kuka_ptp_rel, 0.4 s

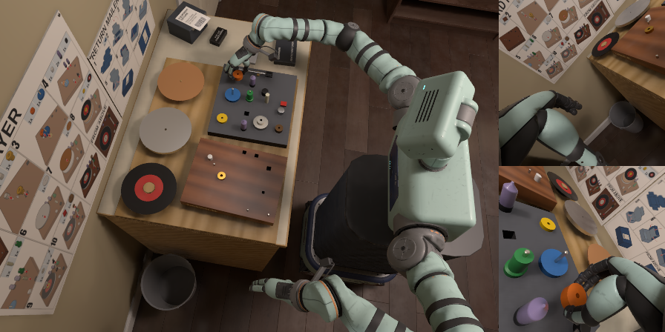R joints 62 69 -31 80 106 -77 10, 641 -352 82, 0 0 -100, 87 50 0, 30, tips 12 18 104, 20 60 105, 5 60 105. L joints 52 133 -33 133 112 -50 54, 430 358 192, 0 0 -100, -100 0 0, 81, tips 13 10 103, 18 -89 104, 3 -90 105. Torso joints 148. Base. Camera 521 422 1095, 2 -39 -92, -99 -16 4

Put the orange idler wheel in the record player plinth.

R: PTP_REL {A1 6.43, A2 -0.10, A3 -2.21, A4 2.89, A5 0.18, A6 -4.71, A7 9.11}
R: GRIP(14.7)
R: SET_middle({middle_x 0.0, middle_y -0.6, middle_z -1.2})
L: PTP_REL {A1 -0.07, A2 -0.08, A3 0.09, A4 -0.06, A5 -0.02, A6 -0.07, A7 0.05}
